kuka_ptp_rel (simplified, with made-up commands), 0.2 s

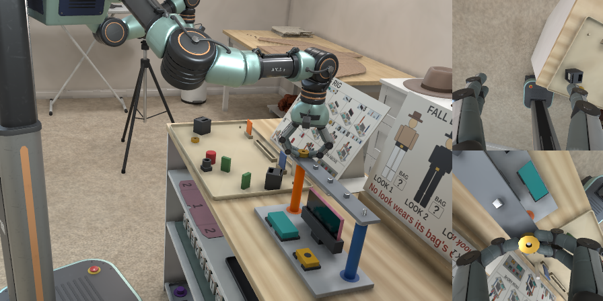R joints 5 57 79 56 -89 -138, 426 -585 170, 0 -1 -100, -63 78 0, 20, tips 0 -19 129, 12 17 130, -12 19 130. L joints 32 -8 83 -7 -115 91, 567 183 218, 0 0 -100, 0 -100 0, 126, tips 0 75 145, 12 -74 147, -12 -74 147. Torso joints 846. Base. Camera -391 -1278 643, 58 71 -41, 79 -60 8

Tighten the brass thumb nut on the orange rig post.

R: PTP_REL {A1 0.24, A2 -0.15, A3 -0.12, A4 -0.10, A5 -0.31, A6 23.87}
R: GRIP(4.9)
